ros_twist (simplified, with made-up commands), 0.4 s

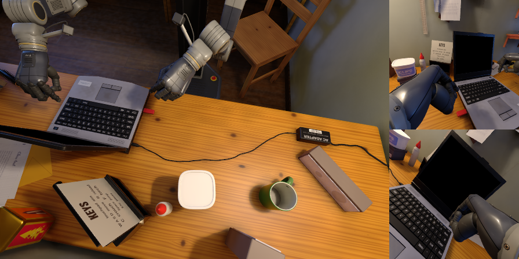R 605 -329 133, 30 6 -95, 93 19 31, 0, tips 23 46 83, 17 47 124, 6 43 77, -10 40 68, -22 38 64. L 543 -32 160, 14 -72 -68, -96 6 -26, 0, tips 21 -44 80, 17 -48 125, 6 -43 74, -10 -40 66, -22 -39 60. Base. Camera 854 127 631, -39 -2 -92, -14 99 3

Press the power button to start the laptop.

right_twist: {linear: {x: 0.076, y: -0.061, z: -0.103}, angular: {x: 0.00, y: 0.00, z: 0.00}}
right_gripper: {position: 0.000}
right_thumb: {thumb_x: -0.002, thumb_y: 0.000, thumb_z: -0.004}
right_index: {index_x: 0.000, index_y: 0.000, index_z: 0.000}
right_middle: {middle_x: 0.000, middle_y: 0.001, middle_z: -0.003}
right_ring: {ring_x: 0.000, ring_y: 0.000, ring_z: -0.003}
right_little: {little_x: -0.001, little_y: 0.000, little_z: -0.004}
left_twist: {linear: {x: 0.000, y: 0.000, z: 0.000}, angular: {x: 0.00, y: 0.00, z: 0.00}}
left_gripper: {position: 0.000}
left_thumb: {thumb_x: 0.000, thumb_y: 0.000, thumb_z: 0.000}
left_index: {index_x: 0.000, index_y: 0.000, index_z: 0.000}
left_middle: {middle_x: 0.000, middle_y: 0.000, middle_z: 0.000}
left_ring: {ring_x: 0.000, ring_y: 0.000, ring_z: 0.000}
left_little: {little_x: 0.000, little_y: 0.000, little_z: 0.000}
cmd_vel: {linear: {x: 0.000, y: 0.000}, angular: {z: 0.000}}
